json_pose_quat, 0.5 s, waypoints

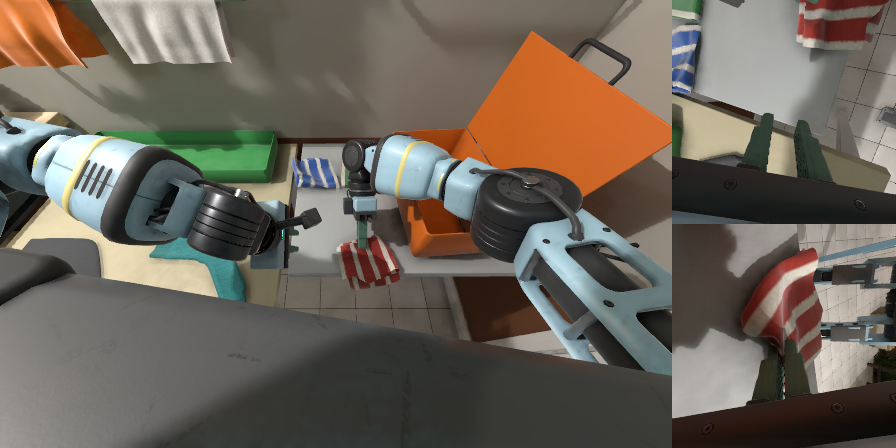R 451 -10 808, -64 -13 -76, -74 -17 65, 4. L 389 139 888, 41 -12 -90, -91 -16 -39, 23. Base. Head 9 57. Camera 179 11 1307, 53 9 -84, 16 -99 0
{"right": {"position": [0.451, -0.010, 0.808], "rotation": [0.265, 0.731, -0.589, -0.222], "gripper": 0.004}, "left": {"position": [0.389, 0.139, 0.888], "rotation": [0.091, -0.735, 0.641, -0.202], "gripper": 0.023}, "base": [0.000, 0.000, 0.000], "head": [0.160, 0.999]}

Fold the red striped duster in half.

{"right": {"position": [0.448, -0.011, 0.810], "gripper": 0.003}, "left": {"position": [0.389, 0.138, 0.888]}, "head": [0.160, 0.998]}
